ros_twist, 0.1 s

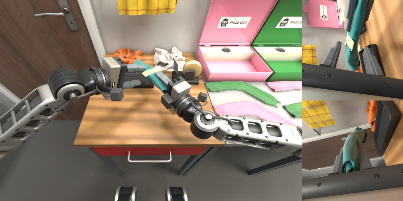R 455 -25 935, 84 54 0, 0 0 -100, 22. L 450 40 953, 59 -72 -38, -20 32 -93, 48. Base. Head 0 52. Camera 115 0 1248, 62 0 -79, 0 -100 0

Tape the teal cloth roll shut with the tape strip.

right_twist: {linear: {x: 0.000, y: 0.000, z: 0.000}, angular: {x: 0.00, y: 0.00, z: 0.00}}
right_gripper: {position: 0.012}
left_twist: {linear: {x: 0.004, y: -0.001, z: 0.035}, angular: {x: 0.45, y: 0.34, z: -0.07}}
left_gripper: {position: 0.048}
cmd_vel: {linear: {x: 0.000, y: 0.000}, angular: {z: 0.00}}
head: {pan: 0.00, tilt: 0.00}
